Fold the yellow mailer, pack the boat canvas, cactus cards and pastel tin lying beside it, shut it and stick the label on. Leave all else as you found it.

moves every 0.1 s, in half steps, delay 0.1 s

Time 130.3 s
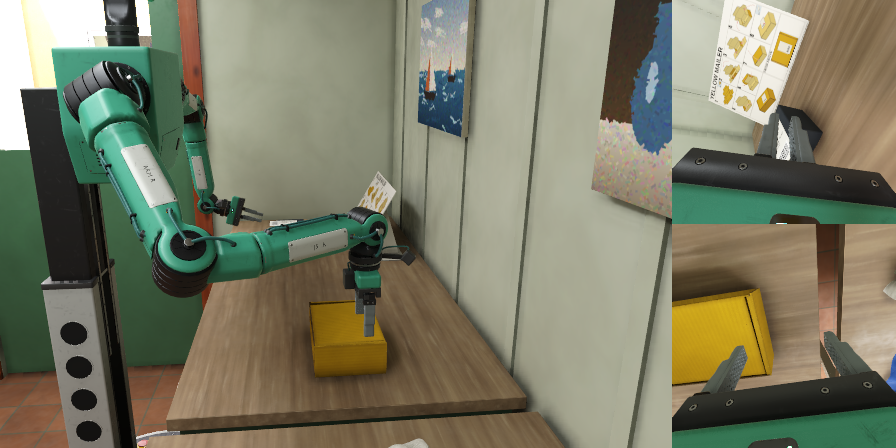C515 R513625508500600500511500401096e432572461 L427633758596527502473595483014e366526741

L461498593525496492500
L473496558514498495500
hold
L498498498
L498498496502498500500
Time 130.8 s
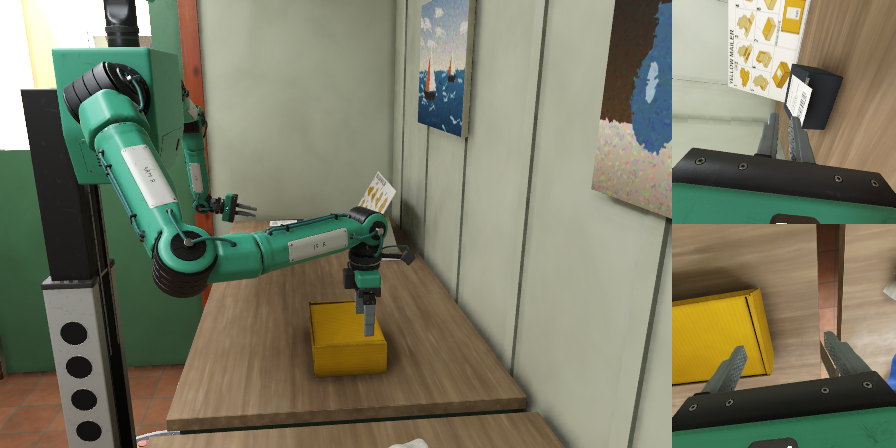C515 R513625509500600500511500401096e432572461 L419632777598521507479598498014e367534739

hold
hold
hold
hold
R498500496 L500498496
R498502494
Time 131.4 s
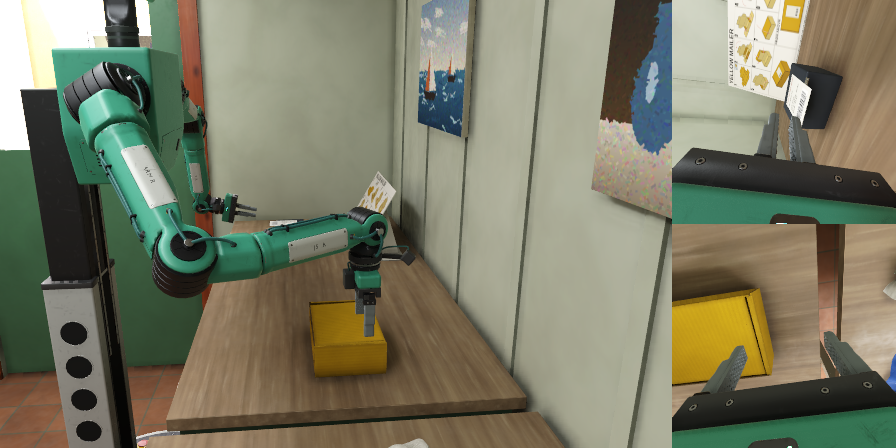C515 R513625508500600500511500401096e432572461 L419633777597521508479598499014e367534739

hold
hold
hold
R498498498 L511514507500500500512
L527532516
L533540521
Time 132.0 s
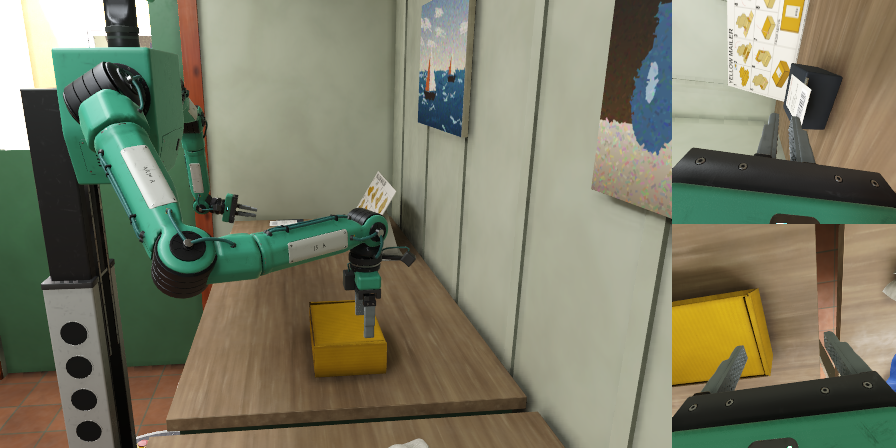C515 R513626508500600500511500401096e432572461 L420634777597521508479598498017e367535739

L531536520
L533530517
L535522513500498500500
L535510509
L534502505
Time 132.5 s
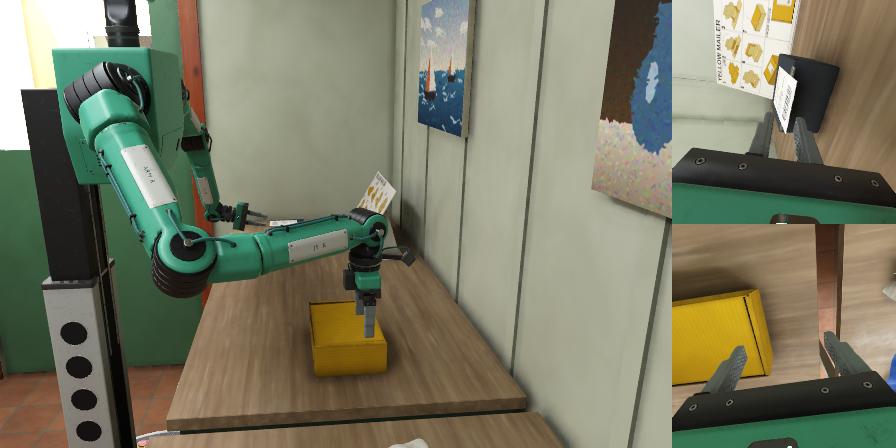C515 R513626508500600500511500401096e432572461 L430643783597521508479598498026e371550734

L522498500
hold
hold
hold
hold
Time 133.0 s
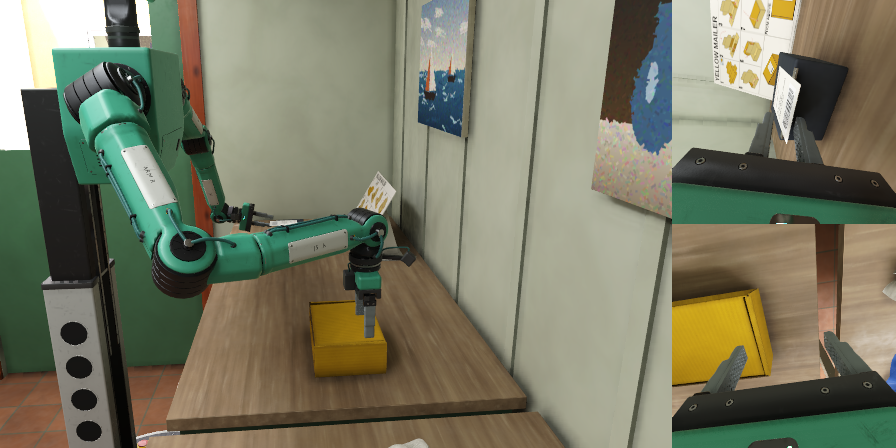C515 R513626508500600500511500401096e432572461 L434644783597521509479598498026e373552733

L498498500500500500474
hold
hold
hold
L496494498
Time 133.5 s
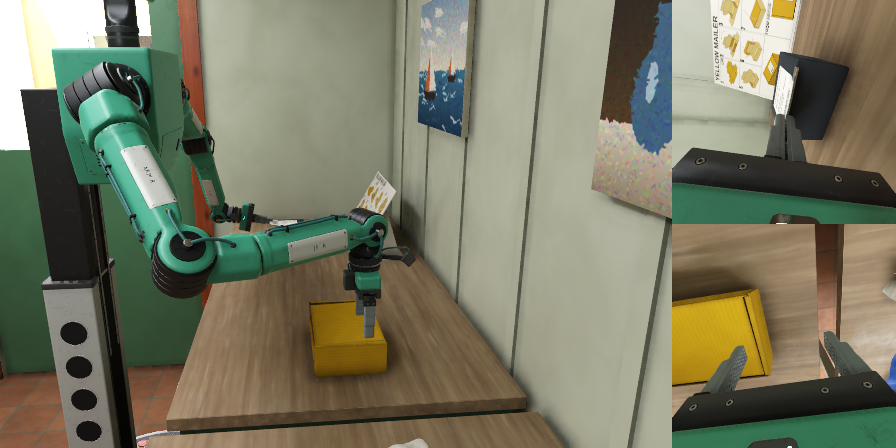C515 R513626508500600500511500401096e432572461 L434644784597521508479598498000e373552733

L490474497
L482450495
L473430488
L472424476
L490442445
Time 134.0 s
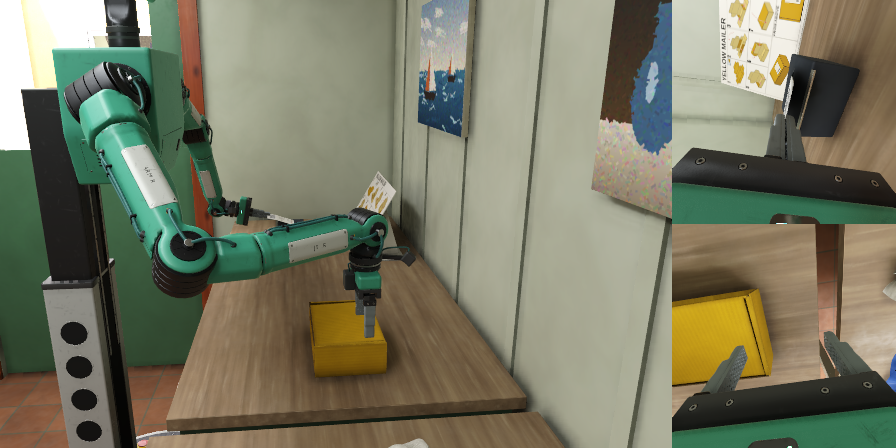C515 R513626508500600500511500401096e432572461 L431635783597521509479598498000e370540738

L513472413
L526490398
L530496392
L528498394
L528498394
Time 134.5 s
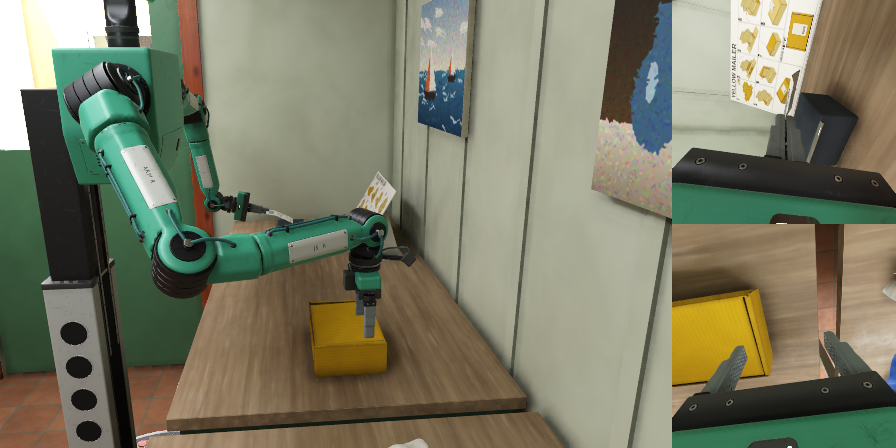C515 R513626508500600500511500401096e432572461 L434628762597521509479598498000e368525742

L528498394
L528498396
L530498396
L528498394
L528498394
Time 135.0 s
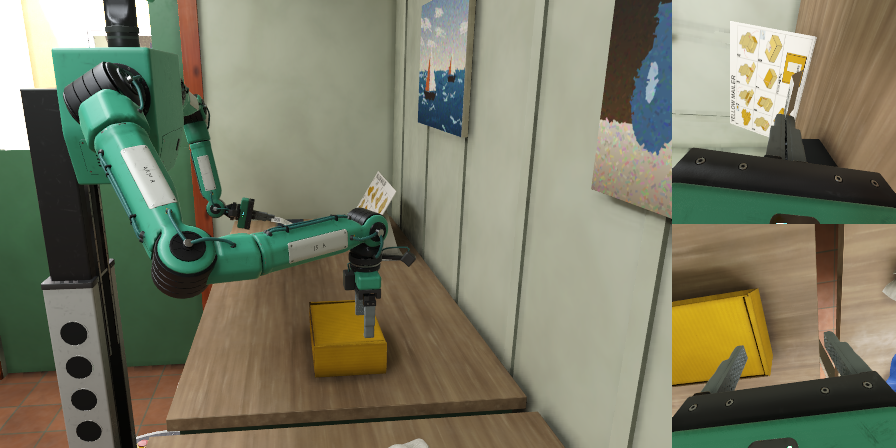C515 R513626508500600500511500401096e432572461 L443628734597521509479598498000e368526741

L528498392e517530493
L528498396
L530498394
L528500394
L528498396
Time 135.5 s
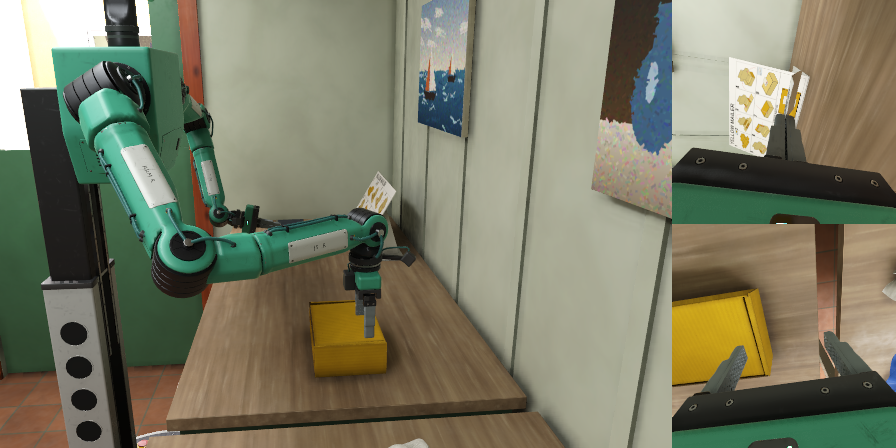C515 R513626508500600500511500401096e432572461 L451628706597521509479598498000e372535739

L528498396
L528498396
L528498394
L528498394e531566466
L528498396
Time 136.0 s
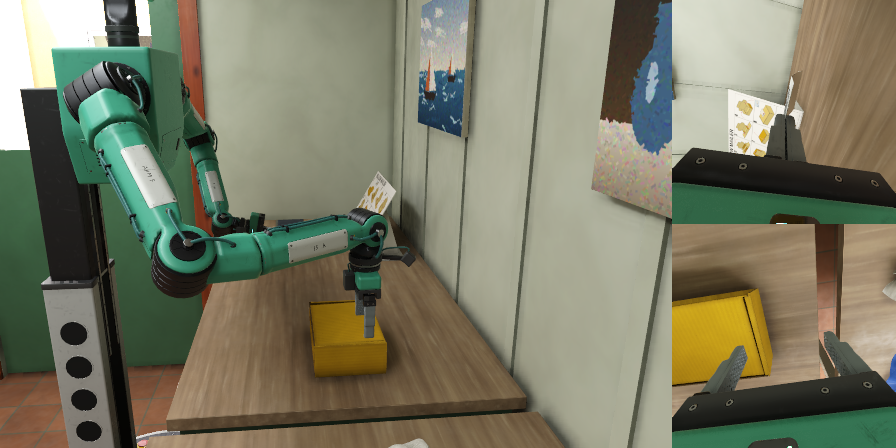C515 R513626508500600500511500401096e432572461 L459628678597521509479598498000e376551733

L530498398
L528498398
L526498396e534566444
L526498396e539566439
L528498398e537562435
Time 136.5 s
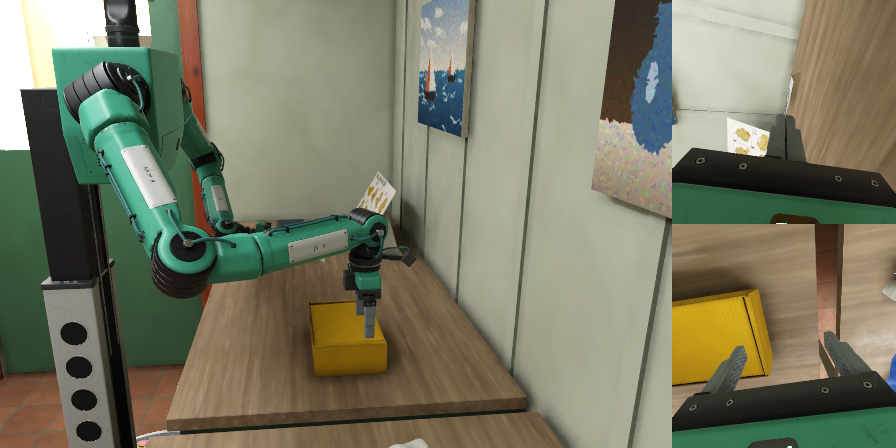C515 R513626508500600500511500401096e432572461 L467628650597521509479598498000e384570720

L528500398e535562431
L530498394500502498500e536558425
L528498396e536554421
L528498398e537550417
L526500398e537546415
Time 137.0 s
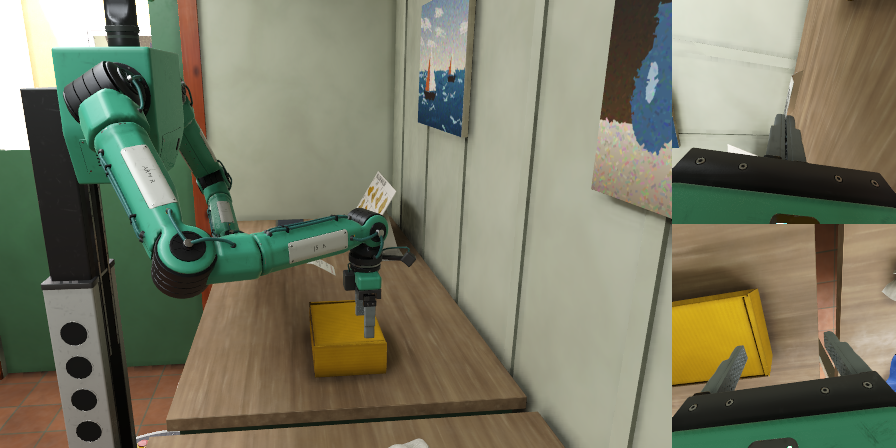C515 R513626508500600500511500401096e432572461 L475628622598520509480598498000e394586701

L528498396e537540409
L528498398e535534406
L528498398e535528404
L528498396e534524402
L528498400e532518402
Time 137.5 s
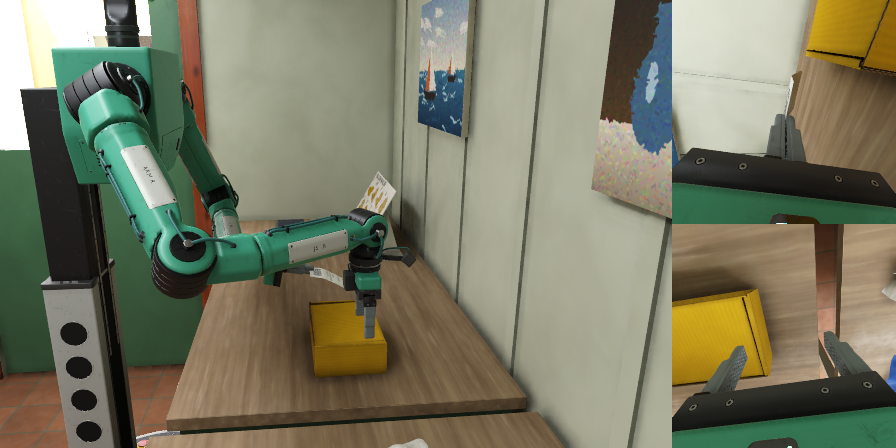C515 R513626507500600500511500401096e432572461 L483628594598520509480598498000e403596676

L528498398e532512400
L528498398e530506398
L526498400e528500398
L526498400e528494396
L528498398e526490392
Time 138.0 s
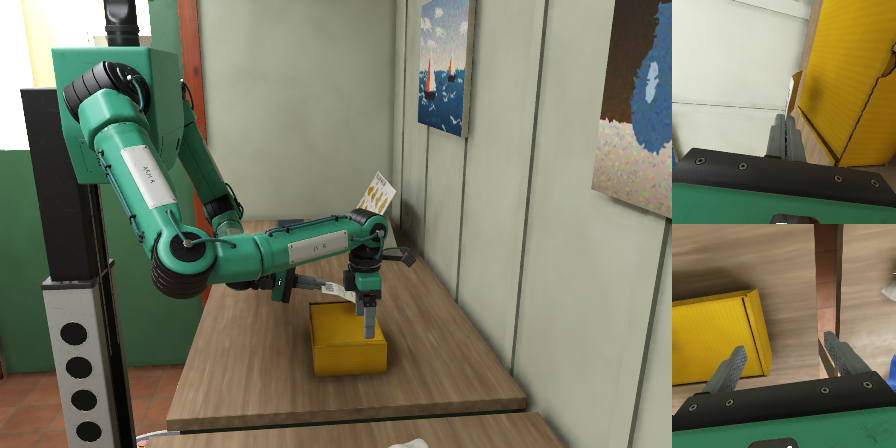C515 R513626507500600500511500401096e432572461 L491628566598520509480598499000e411599649

L525498406e522484397
L514498443
L501498482
hold
hold
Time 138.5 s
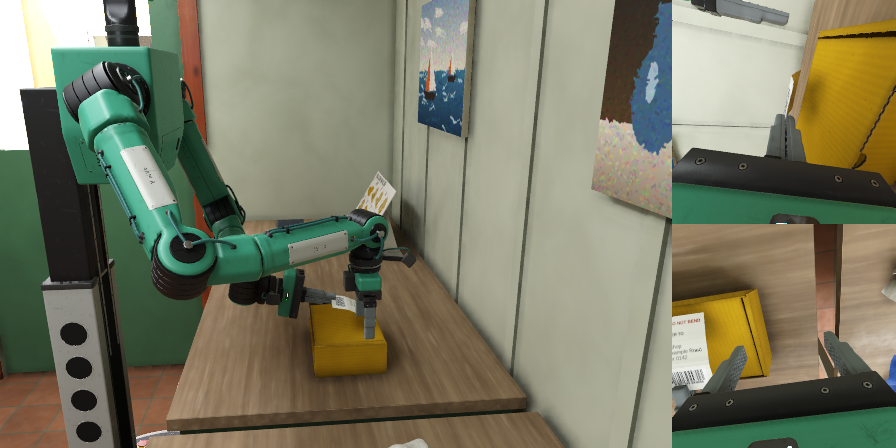C515 R513626507500600500511500401096e432572461 L497628547597520509480598499000e415596630

hold
hold
hold
L498498504
hold
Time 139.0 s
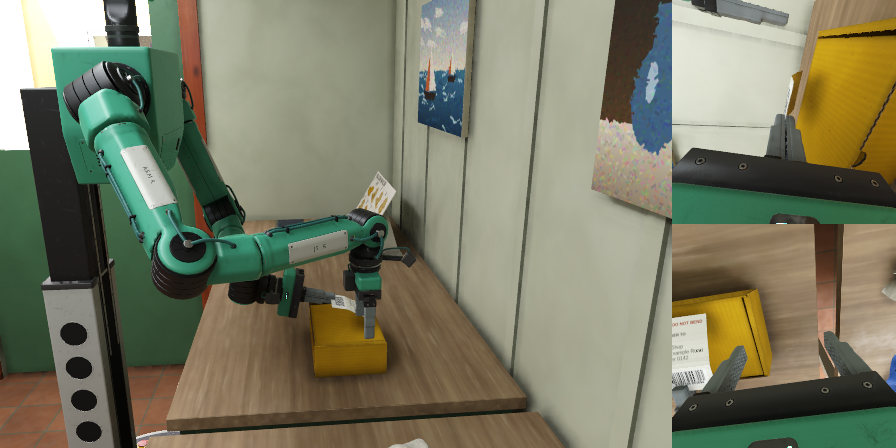C515 R513626507500600500511500401096e432572461 L497628547597521508479598498000e415596630

hold
hold
hold
Le510496497
Le524490500
Le534484503
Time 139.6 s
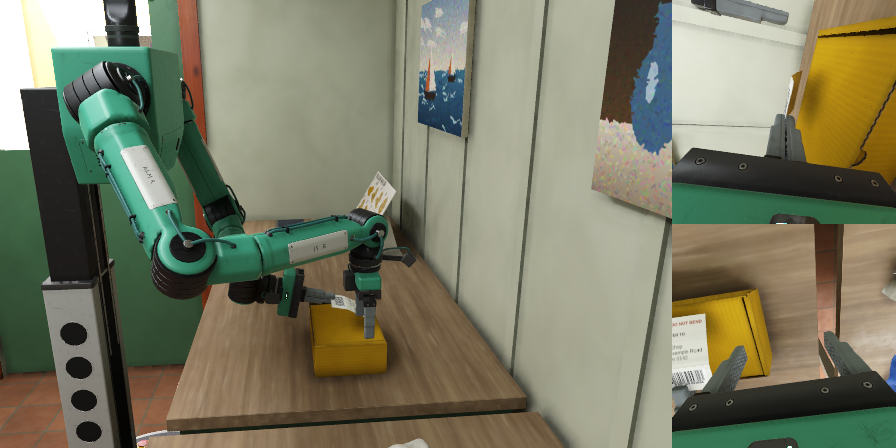C515 R513626507500600500511500401096e432572461 L497628548597521509479598498000e415596630

R499500518500500500460 L500504502
R500510558500502500460 L498520502
R499520594500502500460 L494534502
R500522606500502500478 L490536503
R502522608 L486532501
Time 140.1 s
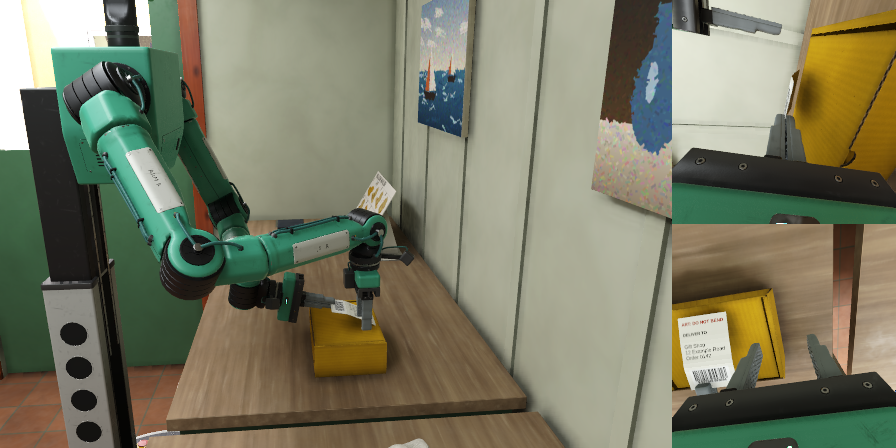C515 R514628518500600500510500401048e435575468 L496632548598521509480598498000e419594630

R500524604 L486524499
R501528594500502498500 L488518499
R501540568 L490512501
R499550542 L492508501
R496546520
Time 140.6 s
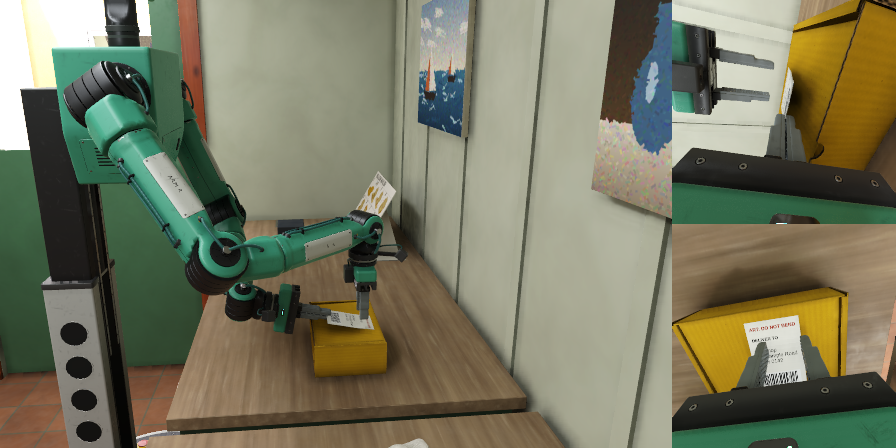C515 R515637543500600500509500400040e441581486 L494639548598521509480598498000e416595627

R498532506
R498514500
hold
hold
L498498502500500500514
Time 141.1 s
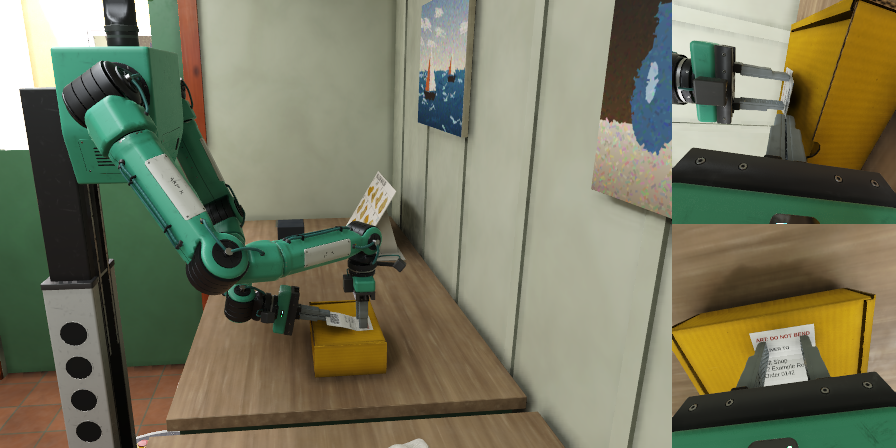C515 R514643545501600500508500400040e440583489 L493639548597521508480598498000e416595627

hold
hold
hold
L488496501
L456492501
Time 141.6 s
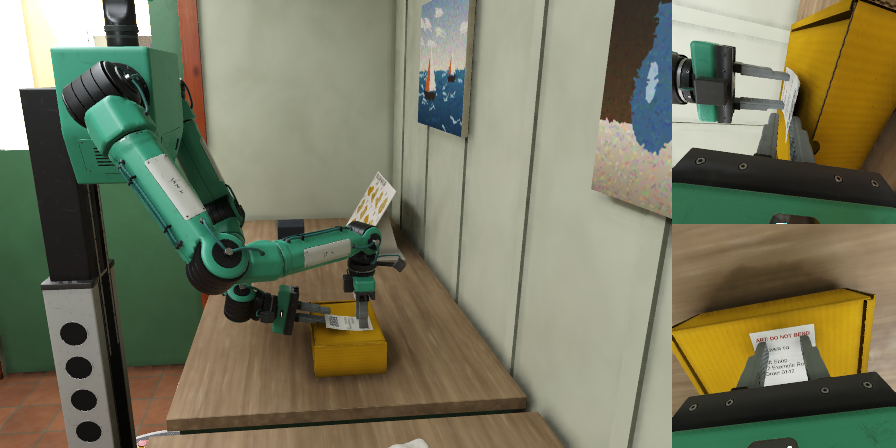C515 R514643545501600500508500400040e440583489 L493639548597521508479598498014e416595627

L427488506
L414486519e467520538
L428486524e475516536
L461492517
hold
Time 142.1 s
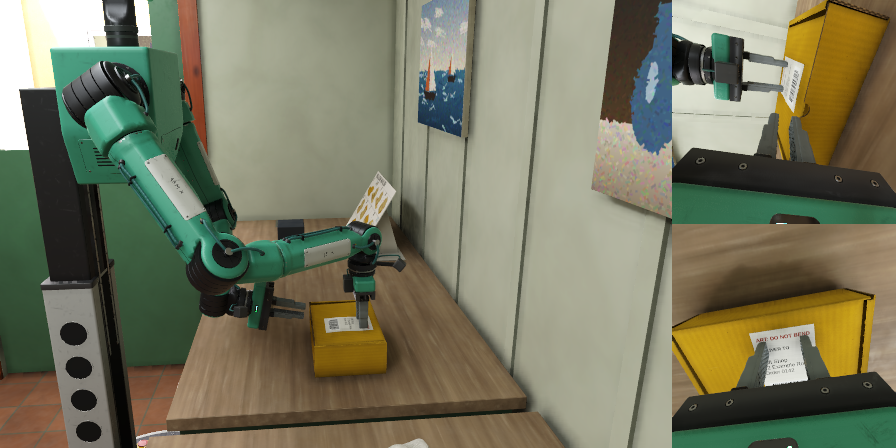C515 R514643545501600500508500400040e440583489 L477636550597521508479598498014e409599634

hold
hold
hold
R498498500e506494496 L491490535497500508540
R490490499 L484480571497500518540
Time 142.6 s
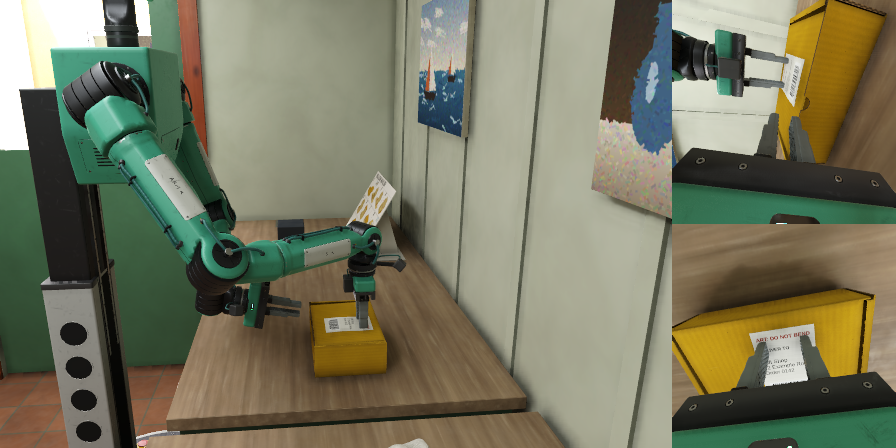C515 R514643545501600500508500400040e440583489 L475636551597521509479598498014e408600635

R458488497 L481474589498500522540
R426492496500500500500 L479472589498498520500e491496594
R438504495 L477472587498498520500e493492590
R476514498 L479474585498500520500e491488588
R500512502 L483476585498500520500e487484585
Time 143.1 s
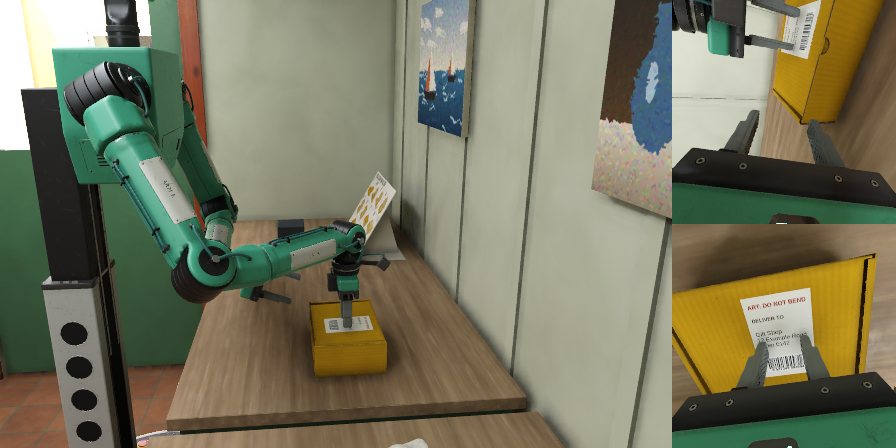C515 R504642544501600500509500400040e434584482 L471630572592539508462592496060e406600659

R502504502 L483476587498498520500e488480583
R500496502 L481476587498498522500e488476581
R494488500 L482476581498500520500e488474577
R460486497 L488484549499500512500
R428494494
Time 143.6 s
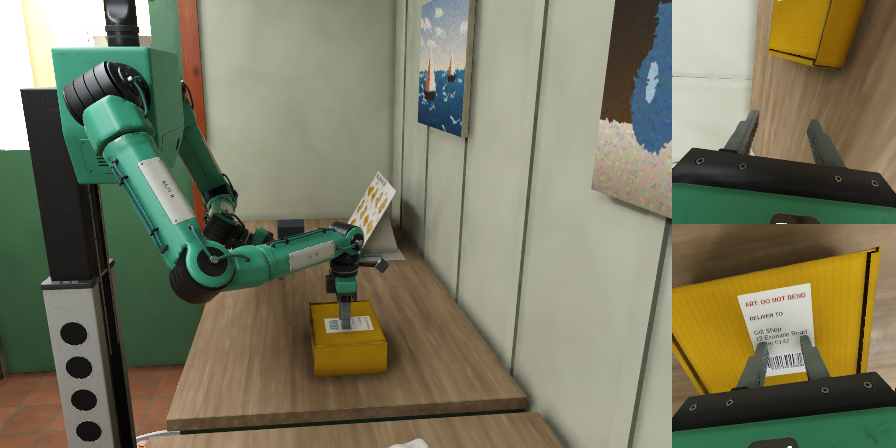C515 R504643544500600500509500400040e434584482 L466624595582556507444583495060e402594682

R440508493
R476516496
R498514500
R502500502
R502468500
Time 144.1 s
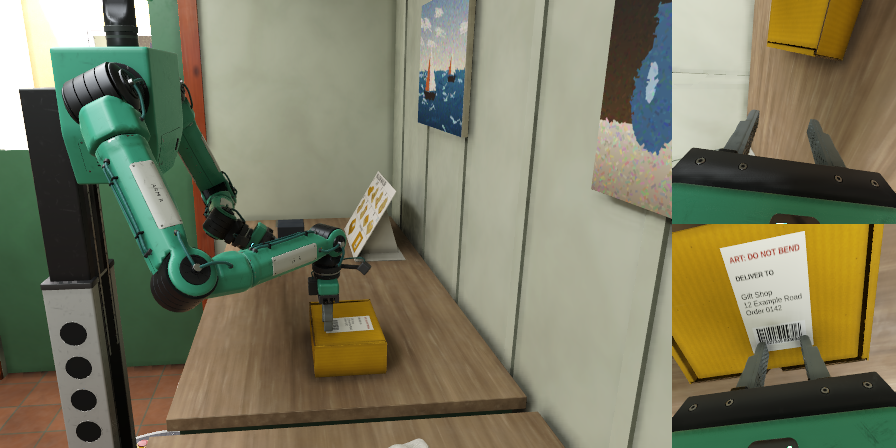C515 R493644543500600500509500400040e427586478 L465623596582557507443582495060e402593684

R502434494
R507428466504500500500
R511444437506500500500
R519460413506500500500
R521474407506500500500
